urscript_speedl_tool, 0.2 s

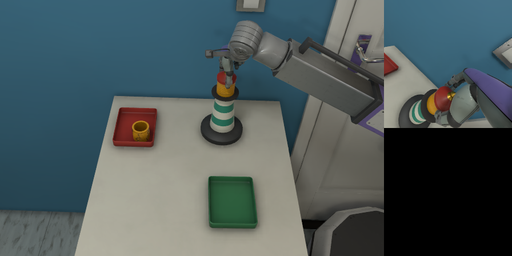R 115 741 945, 0 100 -1, -9 1 100, 55, tips 16 11 123, 24 81 123, 6 82 123, -8 29 70, -17 31 60. Camera 970, 1 71 70, 100 -2 0

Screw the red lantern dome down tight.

speedl(in_tool([0.000, -0.004, -0.002, 0.02, -0.03, -2.20]), a=5)
rq_move(73)
set_thumb([-0.003, -0.027, 0.000])
set_index([0.000, 0.028, 0.000])
set_middle([0.000, 0.024, 0.000])
set_ring([0.000, 0.004, 0.017])
set_little([-0.001, 0.000, 0.019])
